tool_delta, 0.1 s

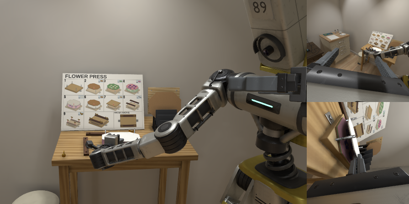R -111 525 1113, 26 11 96, -1 -99 11, 1. L 171 103 457, -74 20 64, 67 20 72, 110. Base. Camera 576, 2 29 96, 100 -5 0

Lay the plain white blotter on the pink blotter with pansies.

R500495500502500498499 B500500500
